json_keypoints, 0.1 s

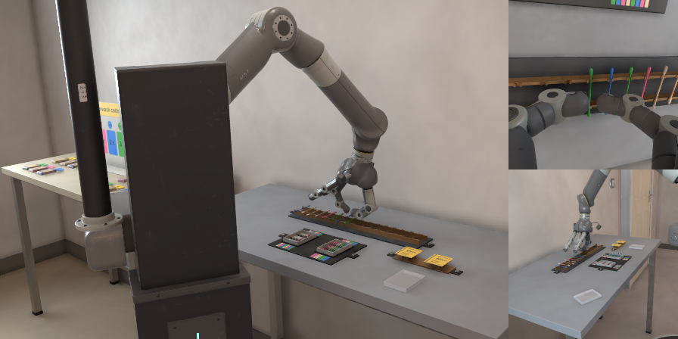R 293 -542 45, 21 12 -97, 85 47 24, 7, tips 0 -16 157, 30 121 160, 0 14 160, -30 121 160. Base. Camera -1118 135 580, 93 -26 -24, -28 -96 -5
{"arm": {"points": [267.6, -557.1, 161.8, 281.7, -548.6, 42.1, 304.3, -536.1, 48.7], "thumb": [0.0, -16.2, 157.4], "index": [30.3, 121.3, 160.1], "middle": [0.0, 13.8, 159.7], "ring": [-30.3, 121.3, 160.1]}, "base": [0.0, 0.0, 0.000]}

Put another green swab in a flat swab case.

{"arm": {"points": [274.1, -563.2, 155.3, 289.7, -555.0, 35.8, 312.6, -542.4, 42.7], "thumb": [0.0, -15.9, 157.6], "index": [30.3, 125.3, 156.1], "middle": [0.0, 14.5, 160.2], "ring": [-30.3, 125.3, 156.1]}, "base": [0.2, 0.0, 0.000]}
